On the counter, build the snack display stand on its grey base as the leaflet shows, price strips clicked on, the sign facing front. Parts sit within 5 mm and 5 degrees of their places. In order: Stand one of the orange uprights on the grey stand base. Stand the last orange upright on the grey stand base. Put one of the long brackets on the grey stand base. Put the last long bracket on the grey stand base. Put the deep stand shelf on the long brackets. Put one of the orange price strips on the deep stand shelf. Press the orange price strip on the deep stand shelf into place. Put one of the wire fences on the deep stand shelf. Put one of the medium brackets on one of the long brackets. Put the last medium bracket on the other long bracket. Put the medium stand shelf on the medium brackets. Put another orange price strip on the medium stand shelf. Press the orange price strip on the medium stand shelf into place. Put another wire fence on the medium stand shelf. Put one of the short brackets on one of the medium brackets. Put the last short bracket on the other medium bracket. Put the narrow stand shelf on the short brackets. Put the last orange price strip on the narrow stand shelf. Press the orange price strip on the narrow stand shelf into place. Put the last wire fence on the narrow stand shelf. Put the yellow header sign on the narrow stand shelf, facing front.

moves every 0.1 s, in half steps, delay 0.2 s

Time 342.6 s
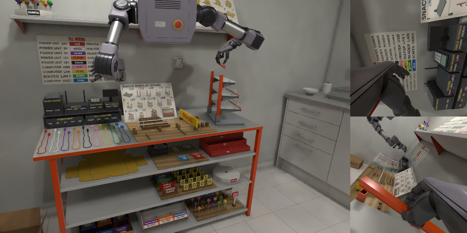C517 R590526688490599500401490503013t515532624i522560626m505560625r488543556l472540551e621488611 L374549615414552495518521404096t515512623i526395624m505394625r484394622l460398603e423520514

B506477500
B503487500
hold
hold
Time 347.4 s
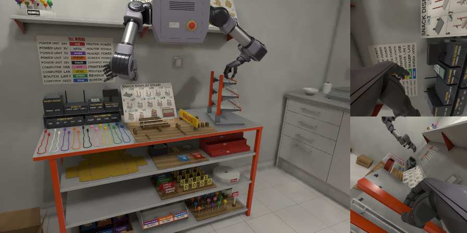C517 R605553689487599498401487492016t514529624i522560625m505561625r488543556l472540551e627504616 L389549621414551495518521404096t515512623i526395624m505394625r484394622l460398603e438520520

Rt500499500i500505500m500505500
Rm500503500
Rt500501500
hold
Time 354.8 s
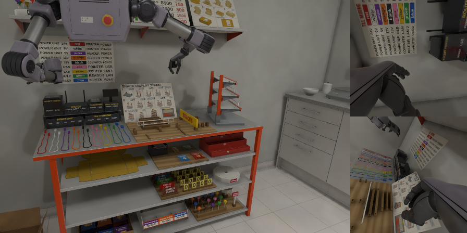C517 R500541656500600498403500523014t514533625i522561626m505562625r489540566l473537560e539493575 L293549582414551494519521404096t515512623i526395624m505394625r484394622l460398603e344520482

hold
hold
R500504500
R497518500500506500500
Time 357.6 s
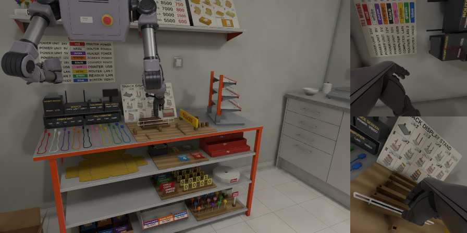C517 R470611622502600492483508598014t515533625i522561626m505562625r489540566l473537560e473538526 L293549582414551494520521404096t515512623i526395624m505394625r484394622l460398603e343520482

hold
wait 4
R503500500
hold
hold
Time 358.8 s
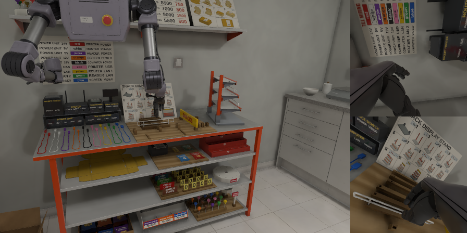C517 R470611623502600492483508598014t515533625i522561626m505562625r489540566l473537560e473538526 L293549582414551494519521404096t515512623i526395624m505394625r484394622l460398603e343520482

R500534500
R500534500
R500530500
R500518500
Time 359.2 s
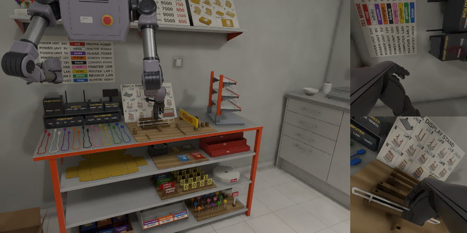C517 R470619622502600494483507598014t515533625i522561626m505562625r489540566l473537560e472538527 L293549582414551494519521404096t515512623i526395624m505394625r484394622l460398603e343520482

hold
hold
Rt500504500i500497500m500498500
Rt500508500i499494500m500495500
Ri499494500m500495500
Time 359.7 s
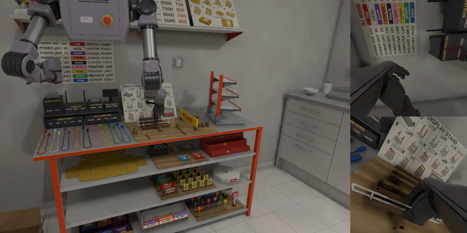C517 R470622623502600494483507598014t515533625i522561626m505562625r489540566l473537560e471539528 L293549582414551494520521404096t515512623i526395624m505394625r484394622l460398603e343520482

Rt501507499i499493499m500494499
Ri499494499m500494499
Rm500495500
Ri500499499m500501500
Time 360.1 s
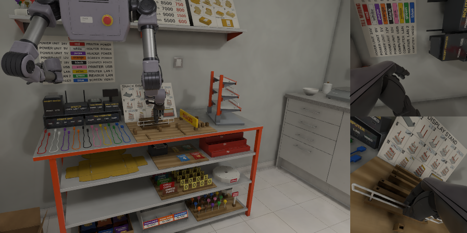C517 R470622622502600494483507598000t515541625i521555626m505556625r489540566l473537560e471539528 L293549582414551494519521404096t515512623i526395624m505394625r484394622l460398603e343520482

Rt500505498i500497499m500500499r500500498l500500498
Rr500500497l500500497
Rr500500497
R500498500m500499500r500500497l500500498
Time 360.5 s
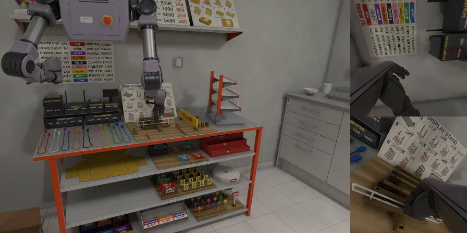C517 R470622622502600494483507598000t515542624i521553625m505553625r489540566l473538560e471539528 L293549582414551494519521404096t515512623i526395624m505394625r484394622l460398603e343520482

R500484500r500501498l500501498
R500470500t501505499r500501498
R500462500t501506499i500497499
R501458501500502500500r500500498l500500499
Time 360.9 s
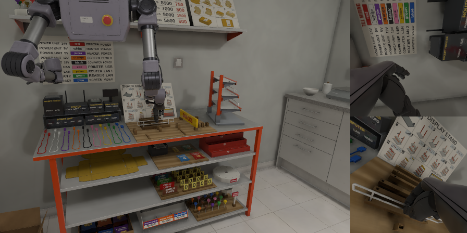C517 R470621622502600494483506598000t514543624i521552625m505553625r489540562l473538556e471539528 L293549582414551494519521404096t515512623i526395624m505394625r484394622l460398603e343520482

R508452511499506501500l500500498
R520450525496510501500r500501499
R537448545492518503500m500498499r500501499l500501499
R551448559490524504500
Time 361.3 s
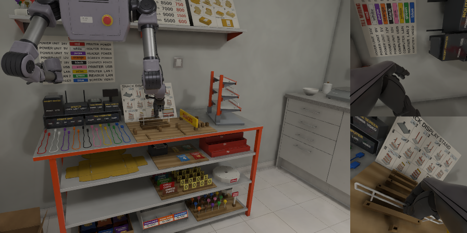C517 R471612623501600493485507599000t514543624i521553626m505553625r488541560l473538555e473538526 L293549582414551494519521404096t515512623i526395624m505394625r484394622l460398603e343520482

R564450567489530503500
R571452565490534501500
R576452565489536500500
R581452561490536499500
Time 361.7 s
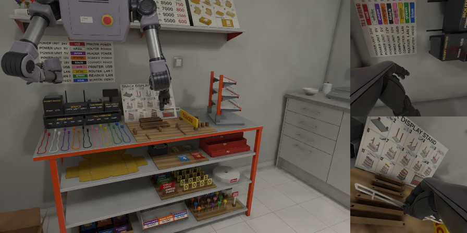C517 R480601634497599487501513599000t514543624i521553626m505553625r488542559l473539554e483539536 L293549582414551494519521404096t515512623i526395624m505394625r484394622l460398603e343520482

R579450554492534497500
R582448551493536496500
R581446547494536494500
R583444544496536493500
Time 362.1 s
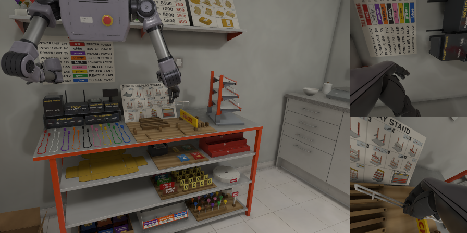C517 R496591647493598481526520594000t514543624i521553626m505553625r488542559l472539554e496537551 L293549582414551494519521404096t515512623i526395624m505394625r484394622l460398603e343520482

R585442537496536493500
R585438534497536494500
R582436528499536493500
R581434524499536493500
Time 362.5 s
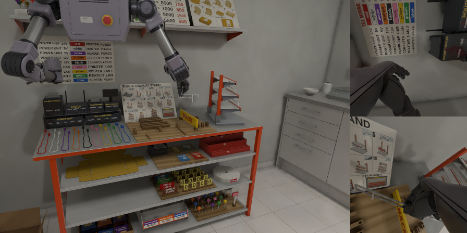C517 R513580656492598480551521583000t514543624i521553626m505553625r488542559l472539554e507531562 L293549582414551494519521404096t515512623i526395624m505394625r484394622l460398603e343520482

R582434520499536493500
R582430517500536492500
R582428511500536492500
R579426509501536493500
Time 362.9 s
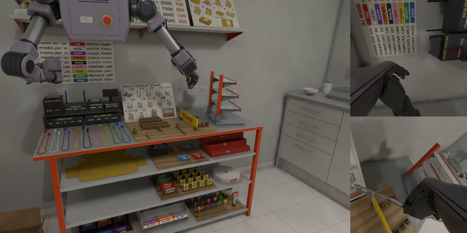C517 R530567661491598481571520567000t515543624i521553626m505553625r488542559l472539554e517523571 L293549582414551494519521404096t515512623i526395624m505394625r484394622l460398603e343520482

R579426503501536493500
R575426499501534493500
R571424494501534493500
R568426492503532492500
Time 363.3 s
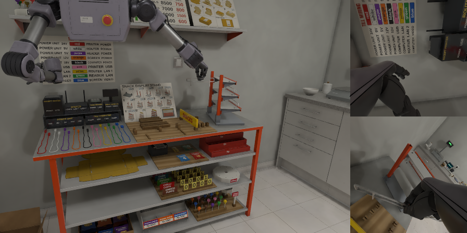C517 R547551664491598485587515546000t515543624i521553626m505553625r488542559l472539554e526513577 L293549582414551494519521404096t515512623i526395624m505394625r484394622l460398603e343520482

R559434489501530493500
R548444489503524494500
R538452490501520496500
R533462490501516496500
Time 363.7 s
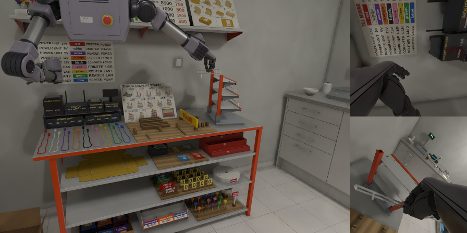C517 R561537662493599488596510525000t514543624i521553626m505553625r488542559l472539554e532503580 L293549582414551494519521404096t515512623i526395624m505394625r484394622l460398603e343520482

R516478496501510499500
hold
R500500500
hold
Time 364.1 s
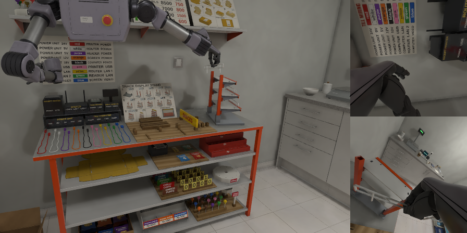C517 R567528661494599491599508513000t515543624i521553626m505553625r488542559l472539554e535497581 L293549582414551494519521404096t515512623i526395624m505394625r484394622l460398603e343520482

B500498500
B502490500
B506476499
B509461498
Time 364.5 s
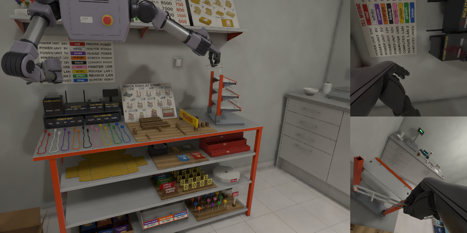C517 R567529661493599491599508513000t515543624i521553626m505553625r488542559l472539554e535497581 L293549582414551494519521404096t515512623i526395624m505394625r484394622l460398603e343520482

B511452497
B511450498
B510457498
B507472499
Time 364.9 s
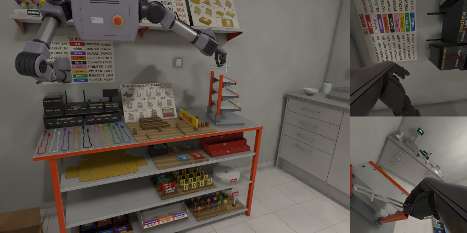C517 R581529665494599491599508513000t514543624i521553626m505553625r488542559l472539554e549497586 L306549588414551494519521404096t515512623i526395624m505394625r484394622l460398603e356520487

hold
hold
hold
hold
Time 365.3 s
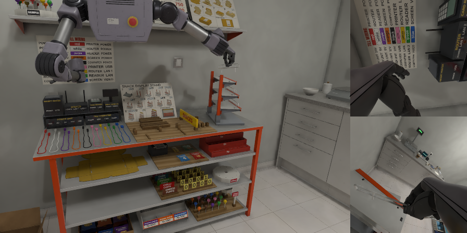C517 R595528669493599491599508512000t515543624i521553626m505553625r488542559l472539554e561497590 L320549593414551495519521404096t515512623i526395624m505394625r484394622l460398603e369520492

hold
hold
R507510513504506501500
R517520528507512501500
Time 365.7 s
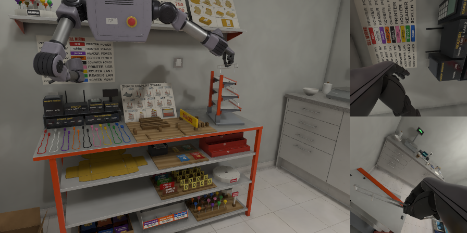C517 R593528669493599491599508512000t515543624i521553626m505553625r488542559l472539554e560497590 L318549593414551495519521404096t515512623i526395624m505394625r484394622l460398603e368520492

R520532545511518500500
R523538557514520500500
R521540561513522499500
R520532559511520497500
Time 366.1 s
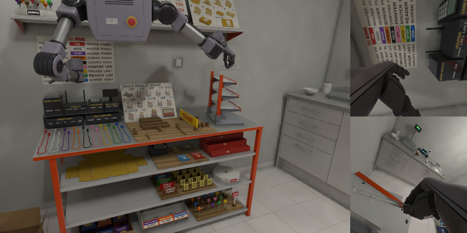C517 R596532674492600496600508505000t515543624i521553626m505553625r488542559l472539554e554503597 L318549593414551495519521404096t515512623i526395624m505394625r484394622l460398603e368520492

R515526552508516497500
R511516537506510497500
R506508520
hold
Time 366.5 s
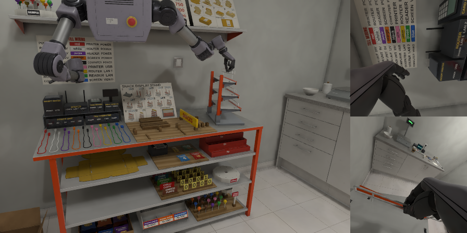C517 R600539686491600505599509492000t515543624i521553626m505553625r488542559l472539554e542504614 L318549593414551495519521404096t515512623i526395624m505394625r484394622l460398603e368520492

R501500501
hold
hold
hold
